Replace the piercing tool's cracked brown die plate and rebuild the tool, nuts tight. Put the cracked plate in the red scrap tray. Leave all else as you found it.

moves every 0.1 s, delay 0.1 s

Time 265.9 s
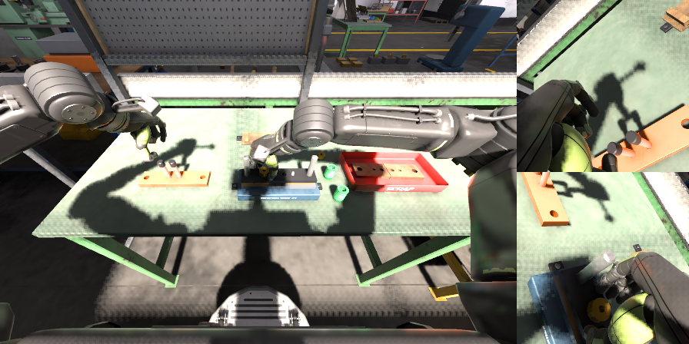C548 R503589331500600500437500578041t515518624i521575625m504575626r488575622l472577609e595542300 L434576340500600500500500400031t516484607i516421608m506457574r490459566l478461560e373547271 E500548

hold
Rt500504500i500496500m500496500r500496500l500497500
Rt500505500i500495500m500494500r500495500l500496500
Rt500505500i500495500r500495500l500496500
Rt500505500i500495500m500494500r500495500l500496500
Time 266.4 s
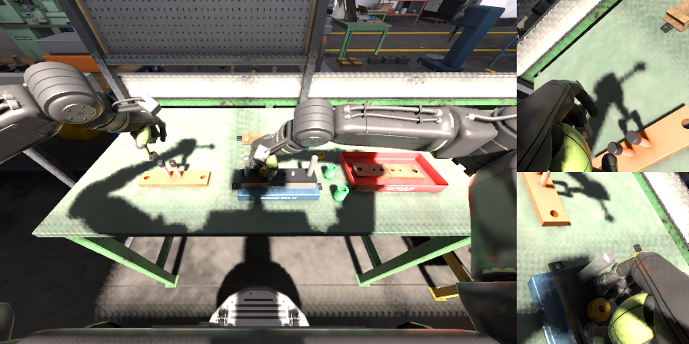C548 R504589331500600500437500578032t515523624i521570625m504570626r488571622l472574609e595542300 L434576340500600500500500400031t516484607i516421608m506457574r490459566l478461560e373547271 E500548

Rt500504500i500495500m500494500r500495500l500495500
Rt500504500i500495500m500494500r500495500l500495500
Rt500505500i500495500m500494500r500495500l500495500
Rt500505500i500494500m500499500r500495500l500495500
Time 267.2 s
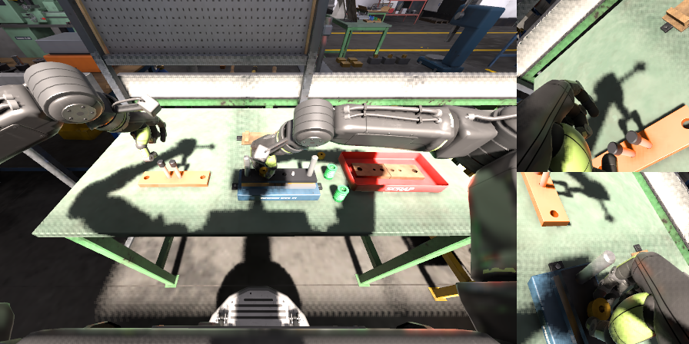C548 R504589331500600500437500577019t515530624i521564625m504564626r488559622l472560609e595542300 L434576340500600500499500400031t516484607i516421608m506457574r490459566l478461560e373547271 E500548

Rt503530488i499482494m500488496r500498500l500498500
Rm501487495
Rt504532487i499481493m501487495
Rt504532486
Rt504530487i499482493m501488495
Rt504532486
R501499499500504500500i498481493m501487495
R500499499500509500500t503530488i498483494m500488495
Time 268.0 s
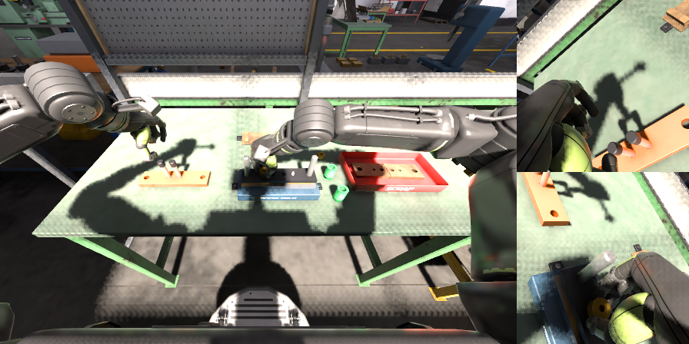C548 R504589331500600500437500578018t515530624i522563625m504564626r488557622l472558609e595542300 L434576340500600500499500400031t516484607i516421608m506457574r490459566l478461560e373547271 E500548

R500500499500512500500t504532487i498481493m500487495
R501499499500513500500t506536484i498479492m501486494
R501499500500513500500t508539480i498478490m501484493
R501499500500513500500t509541479i498477490m501483492
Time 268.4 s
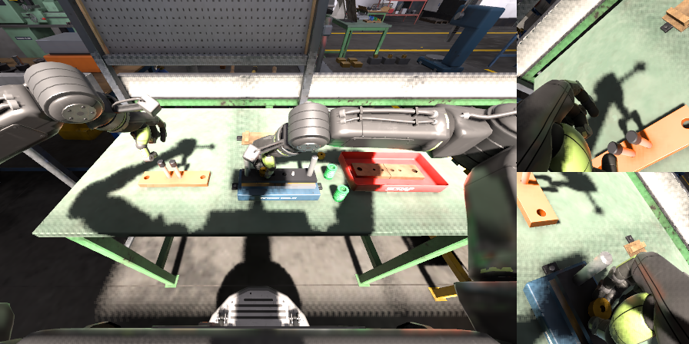C548 R503589331500600500452500588019t512530624i522563625m504565626r488557622l472558609e592541302 L434576340500600500499500400031t516484607i516421608m506457574r490459566l478461560e373547271 E500548

R502499501500510500500
R503499501500507499500t505539480m501482492
R503499501500506499500
R501499499500500500500
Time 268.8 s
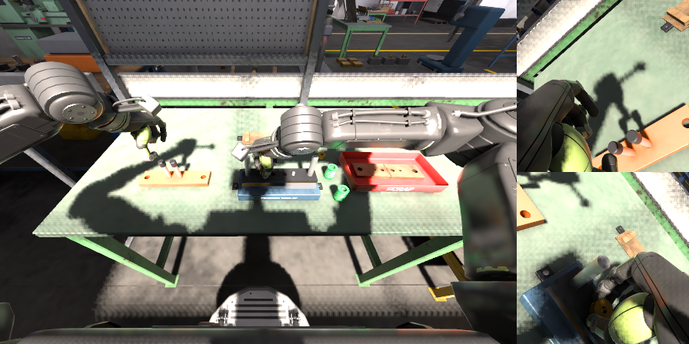C548 R503589331500600500463500593017t516531624i521561625m504565626r488557622l472558609e590540304 L434576340500600500499500400031t516484607i516421608m506457574r490459566l478461560e374547271 E500548

hold
hold
hold
hold
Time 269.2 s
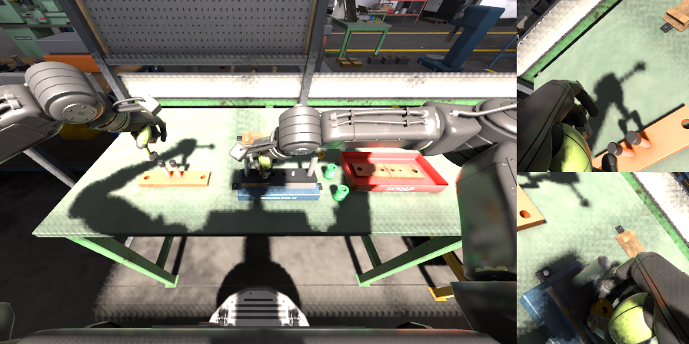C548 R503589331500600500462500593016t515531624i521561625m504565626r488557622l472558609e590540303 L434576340500600500499500400031t516484607i516421608m506457574r490459566l478461560e374547271 E500548

Rt505537482i499481492
R502500500t502519494i500491497m501491497
Rt500499500i500501500m500500501
Rt500498500i500502500m500502500r500503500l500503500
R502499499t500497500i499504500m500504500r500505500l500505500
Rt500489500i500512500m500511499r500514500l500513500
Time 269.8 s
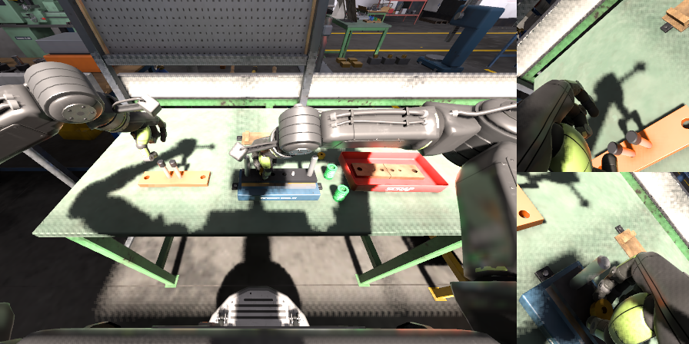C548 R503589331500600500462500593022t515528624i521563625m504567627r488558622l472560609e590540303 L434576340500600500499500400031t516484607i516421608m506457574r490459566l478461560e374547271 E500548

R502498499t500487500i500515500m500511499l500512500
R501497499t500492500i500510500m500505499r500512500l500512500
R500495499t500498500i500502500l500508500
R500488499500501500500
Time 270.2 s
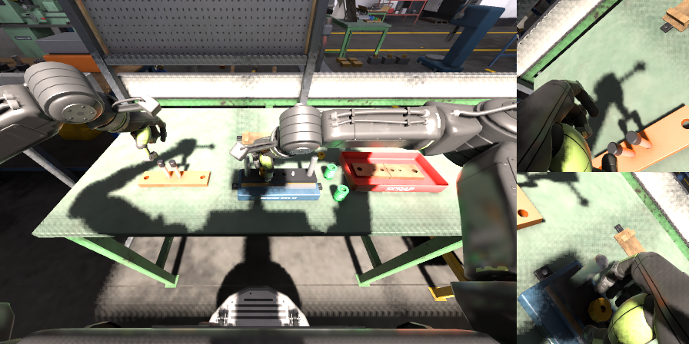C548 R503588331500600500462500593044t515517624i521577625m504577626r488573622l472574610e590540303 L434576340500600500499500400031t516484607i516421608m506457574r490459566l478461560e373547271 E500548

R501478499500502500500t500501500
R501464499500504500500m500499500
R504455501500505500500
R517464510500505500500e508483491
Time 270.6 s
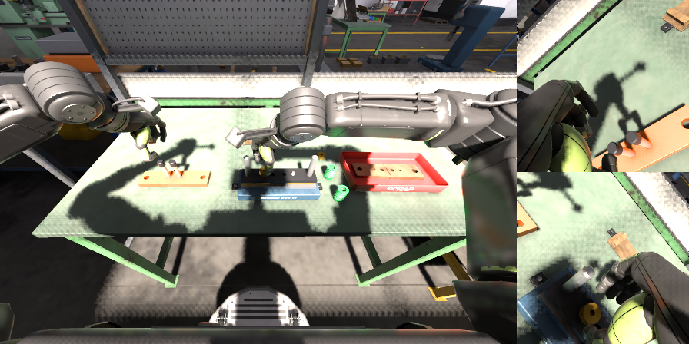C548 R503577331500600500466500594042t515518624i521575625m504575626r488575622l472578610e589533302 L434576340500600500499500400031t516484607i516421608m506457574r490459566l478461560e373547271 E500548

R532480519500506500500e520493487
R542491525500506500500e527503485
R544497527500505500500e525508486
R545502528500505500500e524510486
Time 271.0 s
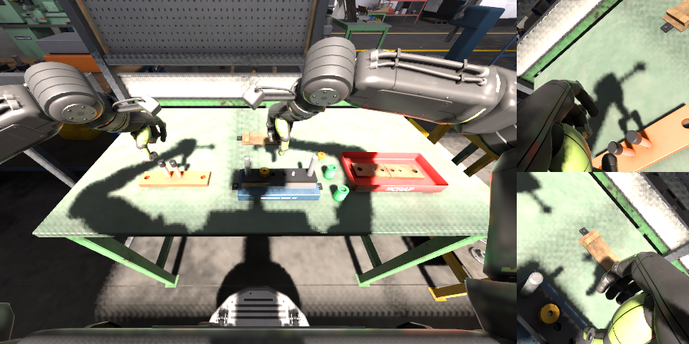C548 R517569340500600500474500597041t515518624i521575625m504575626r488575622l472578610e599533296 L434576340500600500499500400031t516484607i516421608m506457574r490459566l478461560e373547271 E500548

R544504527500505500500e522510486
R543510526501506500500
R542516525501506499500
R540522524500505499500
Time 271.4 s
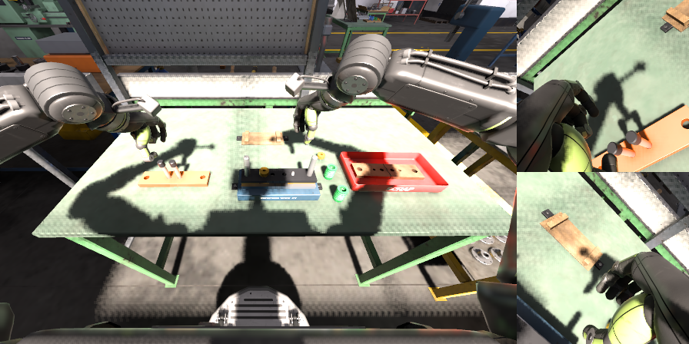C548 R536572352499600500482500598041t515518624i521575625m504575626r488575622l472578610e608538290 L434576340500600500499500400031t516484607i516421608m506457574r490459566l478461560e373547271 E500548

R538526523500505500500
R536528522501505500500
R534529520501505500500
R524526513e505510496
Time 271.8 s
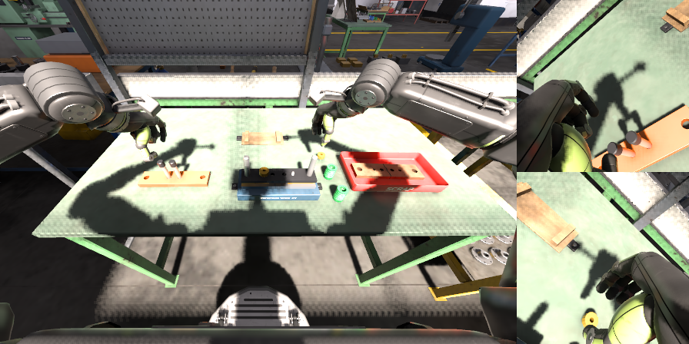C548 R552584362500600500490500599041t515518624i521575625m504575626r488575622l472578610e612545286 L434576340500600500499500400031t516484607i516421608m506457574r490459566l478461560e373547271 E500548

R513520507500502500500e502504498
R505510503e501503499
R501502500
hold
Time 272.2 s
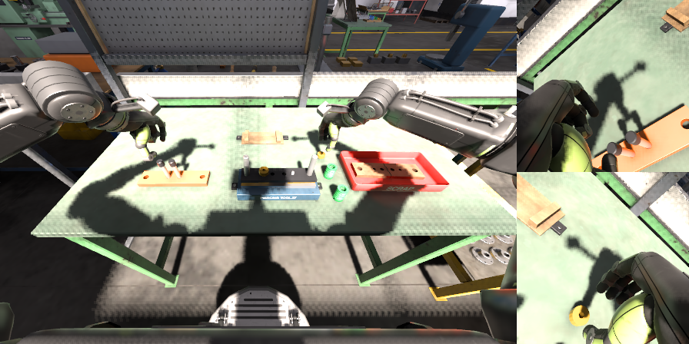C548 R557591366499600500492500600041t515518624i521575625m504575626r488575622l472578610e613546286 L434576340500600500500500400031t516484607i516421608m506457574r490459566l478461560e373547271 E500548

hold
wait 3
R499499499
hold
hold
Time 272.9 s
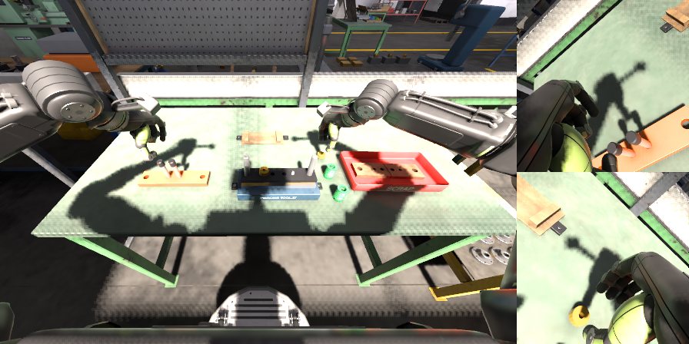C548 R557591366499600500492500600041t515518624i521575625m504575626r488575622l472578610e613546286 L434576340500600500499500400031t516484607i516421608m506457574r490459566l478461560e373547271 E500548

hold
R500506499t500503500i500499500m500499500l500499500
R500514499t500510499i500496500m500497499
R500521498500500499500t500504500i500498500m500498500
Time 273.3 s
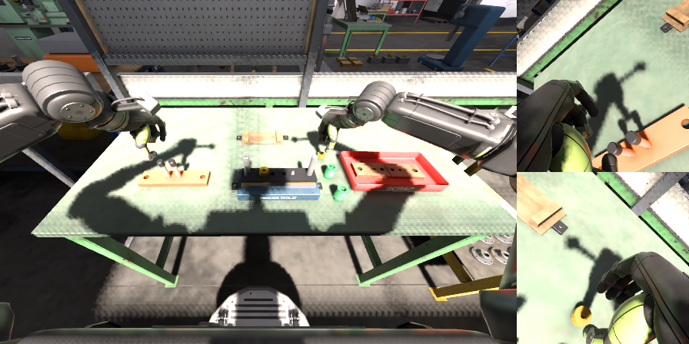C548 R557594366499600500492500600037t515522624i521574625m504574625r488575622l472577610e613548286 L434576340500600500499500400031t516484607i516421608m506457574r490459566l478461560e373547271 E500548

R500523498t500498500i500501500m500501500
R500519498i500502500
R500513499m500501500
R500507499
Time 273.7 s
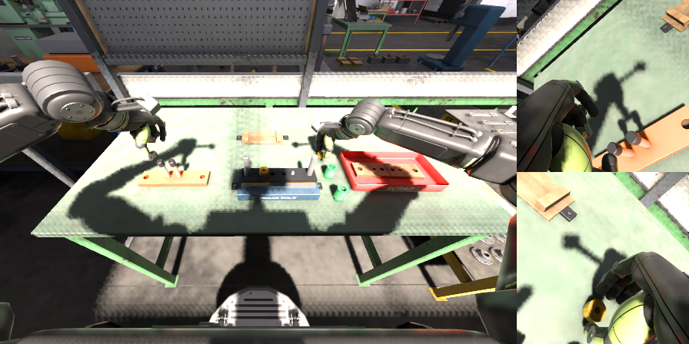C548 R557602365500600500493500600039t515520624i521574625m504575625r488575622l472577610e613551286 L434576340500600500499500400031t516484607i516421608m506457574r490459566l478461560e373547271 E500548

hold
hold
Rt500504500i500496500m500495500r500495500l501496500
hold
Ri500496500m500495500r500495500l500496500
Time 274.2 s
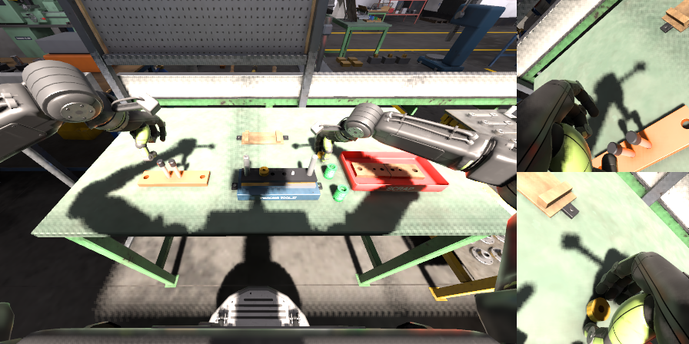C548 R557603365500600500493500600033t515523624i521571625m504571625r488572622l473574610e613552286 L434576340500600500499500400031t516484607i516421608m506457574r490459566l478461560e373547271 E500548

Rt500503500i500496500m500495500r500495500l500496500
Rt500503500i500496500m500495500r500495500l500496500
Ri500496500m500495500r500495500l500495500
Rt500503500i500496500m500495500r500495500l500495500
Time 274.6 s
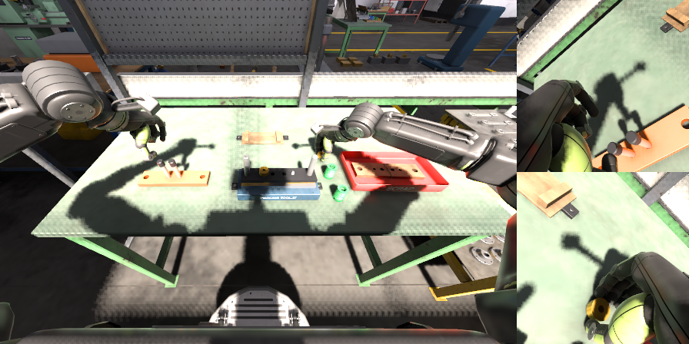C548 R557603365500600500493500600025t515526624i521567625m504565625r488566622l473569610e613552286 L434576340500600500499500400031t516484607i516421608m506457574r490459566l478461560e373547271 E500548

Rt500503500i500496500m500495500r500495500l500494500
Rt500499500i500496500m500500499r500495500l500494500
Ri500498500m500501499r500495500l500494500
Rt500506499m500497499r500497500
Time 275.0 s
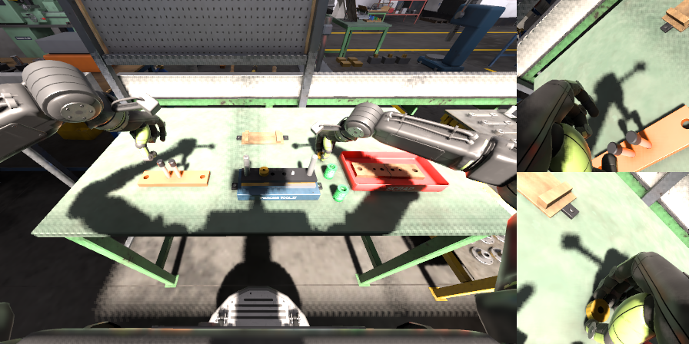C548 R557603365500600500493500600024t515524624i521563625m504564625r488559622l472561610e613552286 L434576340500600500499500400031t516484607i516421608m506457574r490459566l478461560e373547271 E500548

Rt501513498i500497499m501495500
Rt500510498i500498499m501496499
Rt500509498i500496499
Rt500509498m500495498
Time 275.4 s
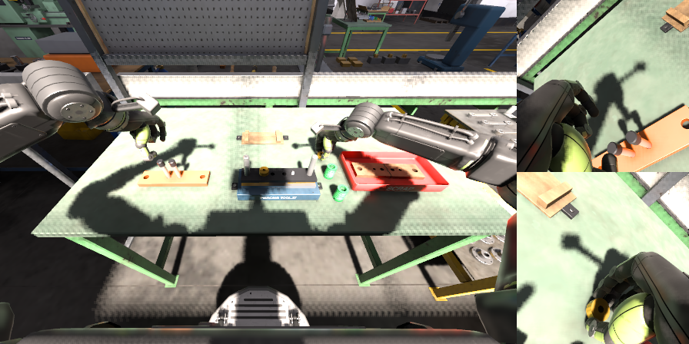C548 R557603365500600500493500600021t516527624i521564625m504563626r488558622l472559610e613552286 L434576340500600500499500400031t516484607i516421608m506457574r490459566l478461560e373547271 E500548

hold
hold
R500491499500498500500t501510497i499495498
R499482499500495500500
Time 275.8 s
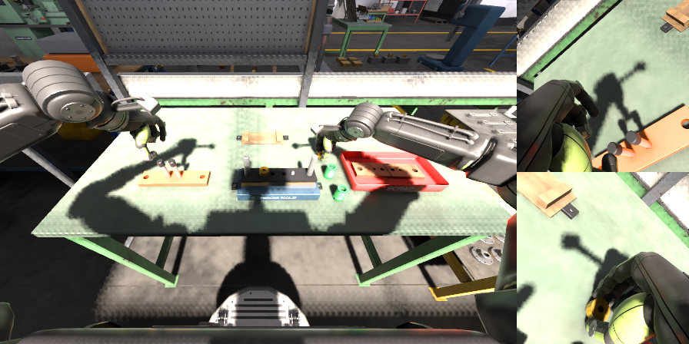C548 R557602365500600500491500600021t516527624i521564625m504563626r488558622l472559610e613551286 L434576340500600500499500400031t516484607i516421608m506457574r490459566l478461560e373547271 E500548

R496473497501490500500t501512497i500493498m500493498r500498500l500499500
R490469494500486500500e501486498
R479473490500484501500
R470479486500483501500t500513497
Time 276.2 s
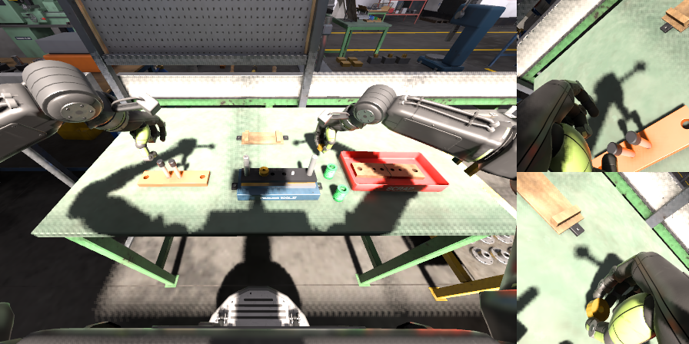C548 R552591363500600500473500596020t516527624i522563625m503562626r488556622l472558610e613546286 L434576340500600500499500400031t516484607i516421608m506457574r490459566l478461560e373547271 E500548

R463486483500482500500
R460488481500482500500
R459490479500482500500i499493498
R461490478500482500500t501514496
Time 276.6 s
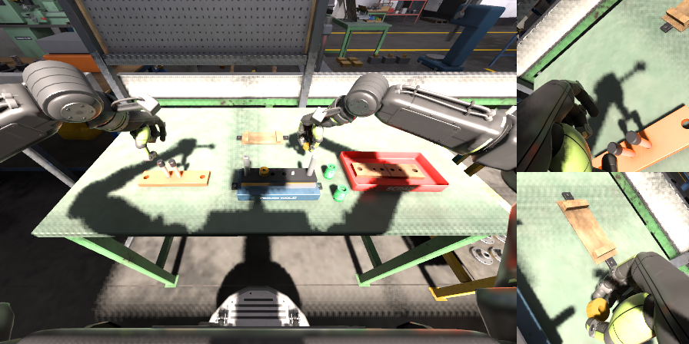C548 R535586355500600500448500585020t516527624i521563625m503562626r488556622l472558610e609545290 L434576340500600500500500400031t516484607i516421608m506457574r490459566l478461560e373547271 E500548

R468492474499482501500m501493497e493494506
R478495469499483501500e500497500
R489498463500483501500e508503493
R498501461500484500500e512505489
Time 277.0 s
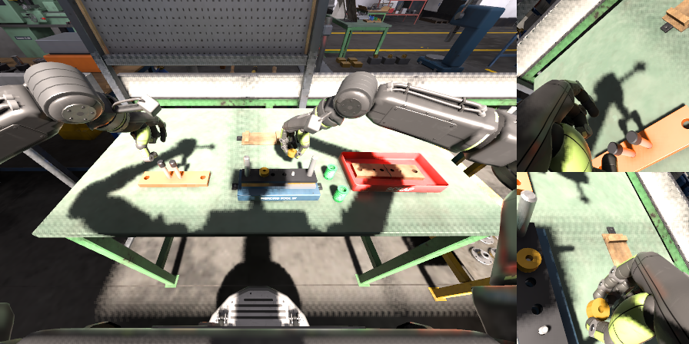C548 R524584342500600500427500568020t516528624i521563625m504562626r488556622l472558610e609545290 L434577340500600500499500400031t516484607i516421608m506457574r490459566l478461560e373547270 E500548

R502501467500487500500e511503489
R503501475500491501500
R502500487
R501500496499499500500
